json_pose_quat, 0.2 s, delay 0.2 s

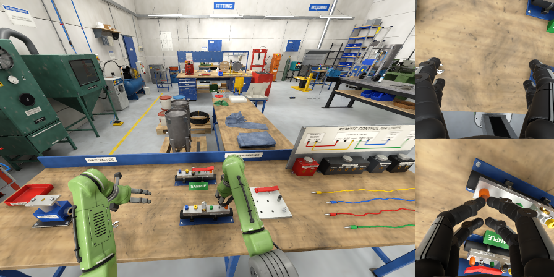R 530 -110 113, 11 5 -99, -42 91 0, 1, tips 18 -6 147, 18 11 146, -18 7 147, -18 -10 146. L 516 313 158, 38 -9 -92, 11 -98 14, 126, tips 18 74 147, 18 -74 147, -18 -74 147, -18 74 147. Base. Camera 123 -4 732, 84 -5 -54, -6 -100 0
{"right": {"position": [0.530, -0.110, 0.113], "rotation": [0.058, -0.213, 0.975, 0.014], "gripper": 0.001, "thumb": [0.018, -0.006, 0.147], "index": [0.018, 0.011, 0.146], "middle": [-0.018, 0.007, 0.147], "ring": [-0.018, -0.010, 0.146]}, "left": {"position": [0.516, 0.313, 0.158], "rotation": [0.061, 0.977, 0.069, 0.190], "gripper": 0.126, "thumb": [0.018, 0.074, 0.147], "index": [0.018, -0.074, 0.147], "middle": [-0.018, -0.074, 0.147], "ring": [-0.018, 0.074, 0.147]}, "base": [0.000, 0.000, 0.000]}

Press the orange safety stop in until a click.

{"right": {"position": [0.530, -0.111, 0.111], "gripper": 0.000, "thumb": [0.018, 0.000, 0.145], "index": [0.018, 0.003, 0.145], "middle": [-0.018, -0.001, 0.144], "ring": [-0.018, -0.003, 0.145]}}
